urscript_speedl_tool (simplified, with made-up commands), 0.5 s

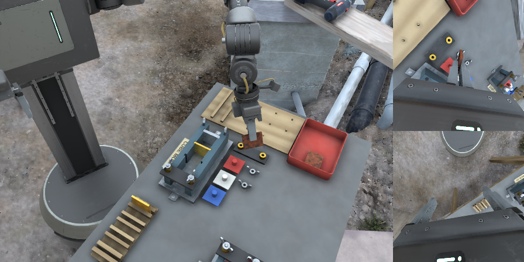R -452 579 513, 0 100 0, 85 0 53, 110. L 170 749 617, 20 92 -33, 7 -34 -94, 5. Base. Camera 1716, 1 76 64, 100 -1 0

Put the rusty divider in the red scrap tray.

right: speedl(in_tool([0.000, 0.000, 0.000, 0.00, 0.00, 0.00]), a=5)
right: rq_move(0)
left: speedl(in_tool([0.166, -0.034, 0.049, -0.27, 0.29, -0.60]), a=5)
left: rq_move(254)
set_base([0.000, 0.000, 0.000])
